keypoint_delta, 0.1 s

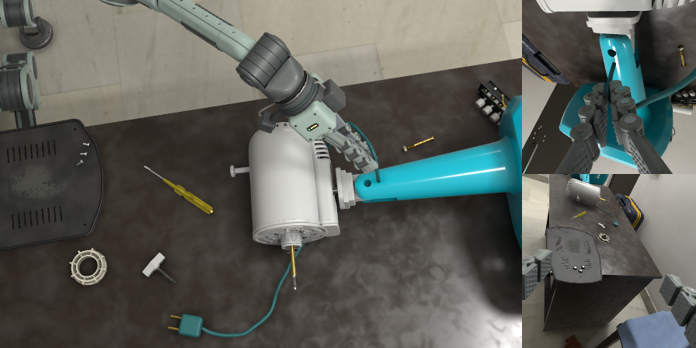R -849 1013 459, 91 31 -26, -20 -21 -96, 116. L 115 1160 416, 61 72 -33, -2 43 90, 5. Camera 1976, -4 95 32, 100 4 0

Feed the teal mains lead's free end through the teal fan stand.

R500500500 L504502494495504500493510507
